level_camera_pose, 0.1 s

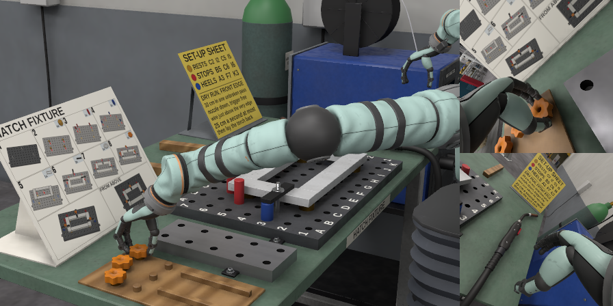R 543 437 1967, 0 100 0, -74 0 67, 64, tips 13 1 104, 18 78 105, 3 77 105. L -180 621 1255, 0 100 0, 95 0 -30, 32, tips 13 -18 104, 20 -62 105, 4 -62 105. Base. Camera 623, 0 32 95, 100 0 0
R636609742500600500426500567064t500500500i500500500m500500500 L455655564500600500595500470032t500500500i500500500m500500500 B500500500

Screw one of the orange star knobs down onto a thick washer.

Rt500499500 L455654564500600500595500470017t503472491i498516496m500515495
